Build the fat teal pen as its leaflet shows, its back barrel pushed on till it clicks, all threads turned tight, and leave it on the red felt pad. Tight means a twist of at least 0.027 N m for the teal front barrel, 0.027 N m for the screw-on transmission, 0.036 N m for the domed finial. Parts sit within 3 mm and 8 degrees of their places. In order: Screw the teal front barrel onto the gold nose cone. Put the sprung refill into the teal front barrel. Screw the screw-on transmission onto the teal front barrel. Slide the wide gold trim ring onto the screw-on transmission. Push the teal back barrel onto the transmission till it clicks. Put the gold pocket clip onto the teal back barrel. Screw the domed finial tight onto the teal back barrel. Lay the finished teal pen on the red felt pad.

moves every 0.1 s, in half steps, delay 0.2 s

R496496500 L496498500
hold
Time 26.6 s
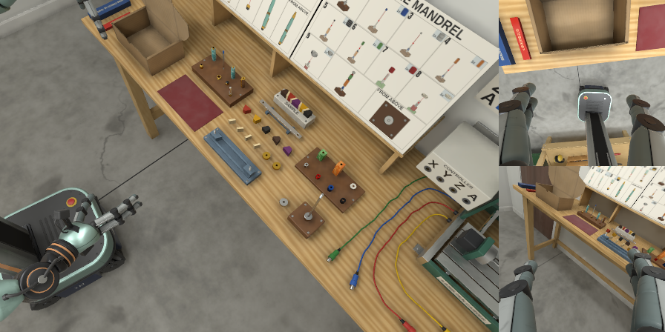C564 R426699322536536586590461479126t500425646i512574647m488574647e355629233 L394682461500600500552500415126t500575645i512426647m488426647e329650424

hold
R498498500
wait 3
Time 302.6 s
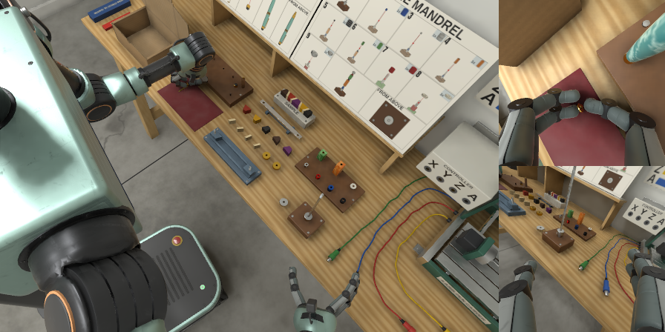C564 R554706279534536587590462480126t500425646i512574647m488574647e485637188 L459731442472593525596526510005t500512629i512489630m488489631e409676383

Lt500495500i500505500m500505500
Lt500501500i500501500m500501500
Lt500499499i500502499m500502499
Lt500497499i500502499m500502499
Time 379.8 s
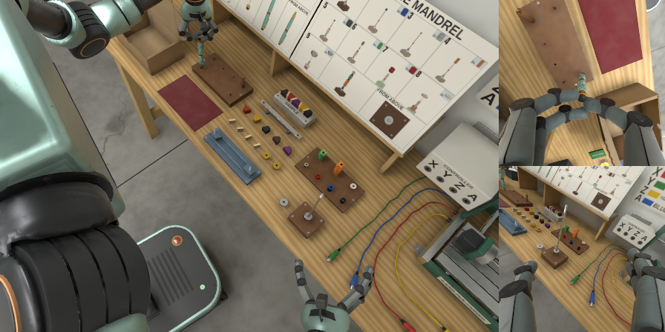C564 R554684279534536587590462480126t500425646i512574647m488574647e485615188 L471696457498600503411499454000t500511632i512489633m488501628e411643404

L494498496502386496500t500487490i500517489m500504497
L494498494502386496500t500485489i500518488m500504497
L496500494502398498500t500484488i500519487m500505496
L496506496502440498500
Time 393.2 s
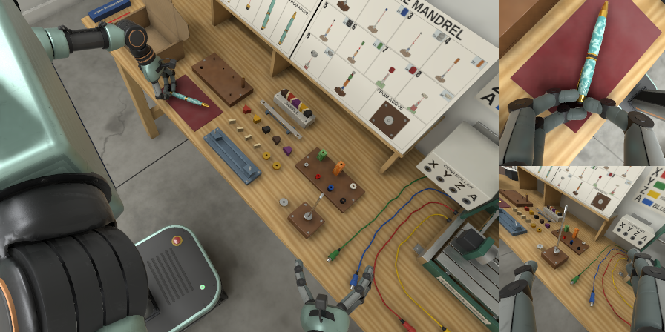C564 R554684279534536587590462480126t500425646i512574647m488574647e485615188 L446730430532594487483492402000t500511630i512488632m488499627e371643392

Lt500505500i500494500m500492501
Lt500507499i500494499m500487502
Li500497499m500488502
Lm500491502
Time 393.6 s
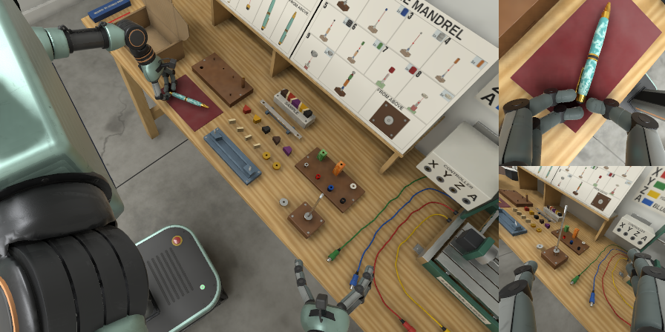C564 R554684279534536587590462480126t500425646i512574647m488574647e485615188 L446730430532594487483492402012t500516630i512483631m488491628e371643392

Lt500501500
hold
hold
hold
L494482504
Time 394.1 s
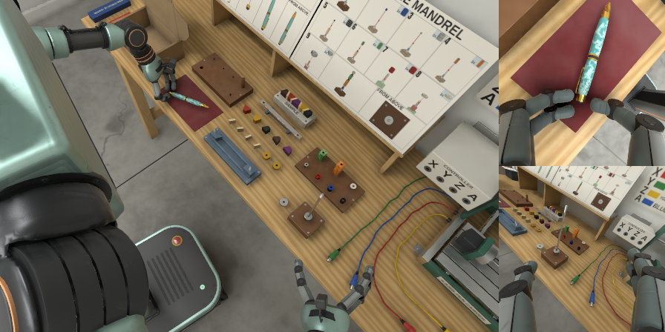C564 R554684279534536587590462480126t500425646i512574647m488574647e485615188 L446730430532594487483492402020t500519629i512482631m488483630e371643392

L488464505t500504500i500496500m500496501
L490454501504502500500t500512501i500488500m500487501
L498450496510504501500t500514502i500486501m500485502
L511436489520506501500
L523422482528510502500
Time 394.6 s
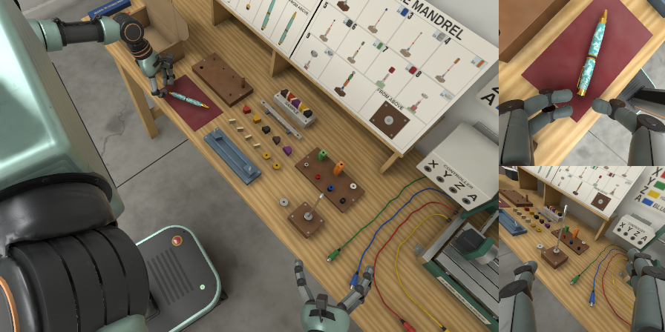C564 R554684279534536587590462480126t500425646i512574647m488574647e485615188 L444723430531594489482494402034t500526630i512475631m488476631e365637395

L532414478532512502500t500502500
L532416478534512502500
L527426480530512502500
L521438483524510502500
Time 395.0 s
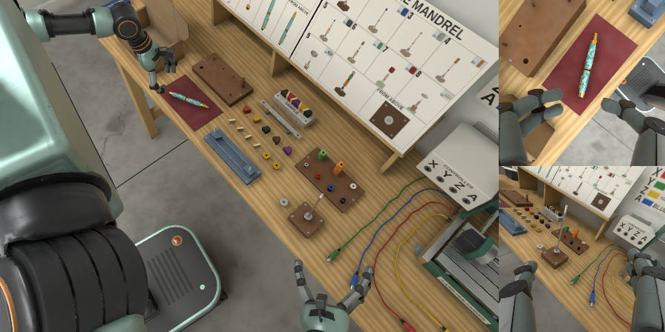C564 R554684279534536587590462480126t500425646i512574647m488574647e485615188 L449707427530595506475514404049t500534631i512467632m488467632e360633395

L511466493514504501500
hold
L500498500
hold
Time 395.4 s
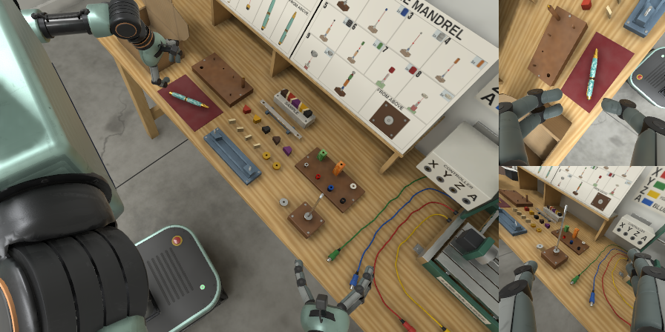C564 R554684279534536587590462480126t500425646i512574647m488574647e485615188 L453696425529594519470527409050t500534631i512467632m488467632e360635393

hold
hold
hold
hold
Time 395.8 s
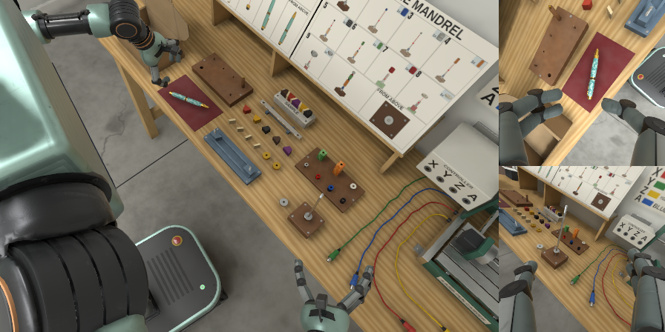C564 R554684279534536587590462480126t500425646i512574647m488574647e485615188 L453696425530594518470527409050t500534631i512467632m488467632e360635393

hold
hold
hold
hold
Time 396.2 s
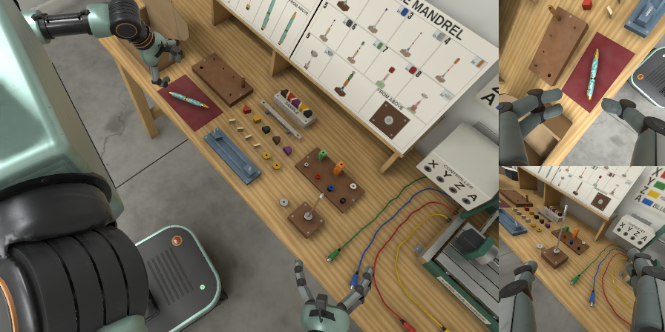C564 R554684279534536587590462480126t500425646i512574647m488574647e485615188 L453696425530594518470527409050t500534631i512467632m488467632e360635393

done
